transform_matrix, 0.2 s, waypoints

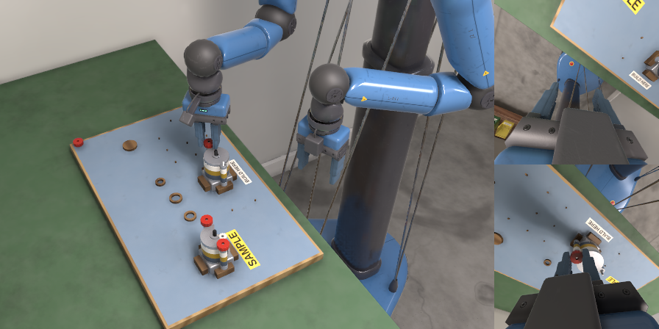R 374 -42 123, -1 0 -100, -76 65 0, 24. L 217 170 138, 0 0 -100, 42 -91 0, 67. Base. Camera 779 864 1004, -35 -63 -70, -87 49 0
right matrix: -0.651 -0.759 -0.006 0.374 -0.759 0.651 -0.002 -0.042 0.006 0.003 -1.000 0.123; gripper: 0.024
left matrix: 0.907 0.422 -0.002 0.217 0.422 -0.907 0.000 0.170 -0.002 -0.001 -1.000 0.138; gripper: 0.067
base: 0.000 0.000 0.000

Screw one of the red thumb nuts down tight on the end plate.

right matrix: -0.737 -0.676 -0.006 0.374 -0.676 0.737 -0.001 -0.042 0.005 0.004 -1.000 0.124; gripper: 0.039
left matrix: 0.907 0.422 -0.002 0.217 0.422 -0.907 0.000 0.169 -0.002 -0.001 -1.000 0.138
